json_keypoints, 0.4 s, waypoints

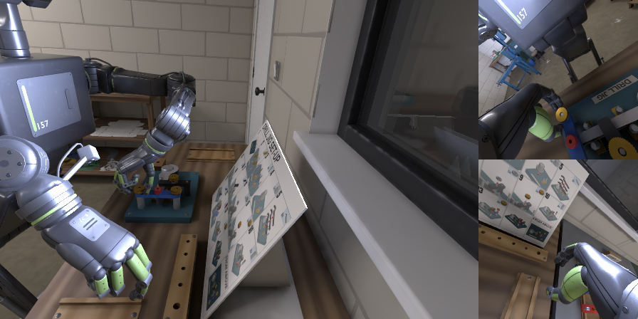R 504 -342 122, -1 0 -100, 100 0 -1, 50, tips 15 14 124, 24 79 125, 6 79 125, -10 41 66, -21 39 59. L 349 -39 84, 0 0 -100, 95 30 0, 32, tips 5 -24 123, 24 -71 125, 6 -71 125, -10 -41 66, -21 -39 59. Base. Camera 730 -584 478, -17 89 -43, 98 21 6
{"right": {"points": [505.2, -341.8, 241.7, 468.8, -342.0, 122.0, 539.2, -341.7, 121.3], "thumb": [15.3, 13.9, 124.1], "index": [23.8, 79.0, 125.0], "middle": [6.4, 79.5, 125.3], "ring": [-9.6, 40.6, 65.9], "little": [-21.2, 38.7, 59.2]}, "left": {"points": [349.9, -39.3, 203.7, 374.1, -31.6, 83.6, 324.7, -47.1, 83.8], "thumb": [4.9, -24.0, 123.4], "index": [23.6, -70.8, 125.1], "middle": [6.4, -70.7, 125.3], "ring": [-10.0, -40.7, 65.9], "little": [-21.1, -39.4, 59.1]}, "base": [0.0, 0.0, 0.000]}

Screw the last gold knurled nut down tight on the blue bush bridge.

{"right": {"points": [504.6, -340.3, 243.0, 468.2, -340.6, 123.3, 538.6, -340.3, 122.6], "thumb": [15.3, 13.4, 124.3], "index": [23.8, 79.1, 125.0], "middle": [6.4, 79.8, 125.3], "ring": [-9.7, 40.4, 65.4], "little": [-20.7, 38.8, 58.5]}, "left": {"points": [349.2, -35.0, 204.0, 372.3, -22.8, 84.0, 324.9, -45.1, 84.0], "thumb": [18.7, -23.4, 124.1], "index": [23.5, -70.7, 125.1], "middle": [5.7, -70.5, 125.3], "ring": [-10.0, -40.5, 65.6], "little": [-20.8, -39.4, 59.2]}, "base": [0.0, 0.2, 0.001]}
